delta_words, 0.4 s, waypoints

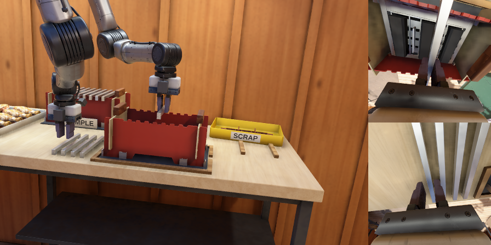R -384 331 1024, 0 100 0, 99 0 -11, 22. L -52 212 1003, 0 100 0, 99 0 -11, 12. Base. Camera 1219, 2 25 97, 100 -7 0

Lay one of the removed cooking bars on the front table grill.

R down 26 L down 23 tipaway 0 close 5 B500500500
